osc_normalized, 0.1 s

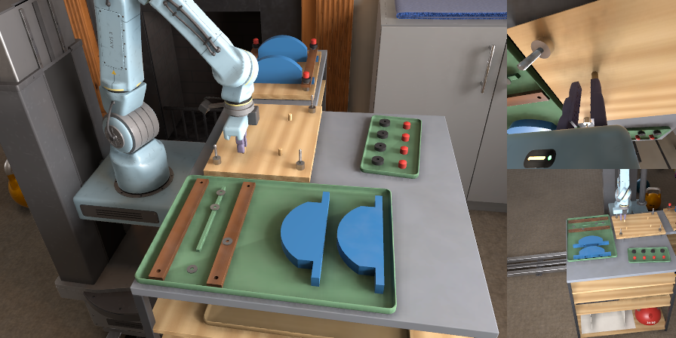R 371 -43 50, 1 0 -100, -1 100 0, 16. Base. Camera 638 -971 654, -21 79 -58, 98 21 -6

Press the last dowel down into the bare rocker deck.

[-0.001, -0.003, -0.009, 0.000, 0.000, 0.000, 0.57, 0.000, 0.000, 0.000]
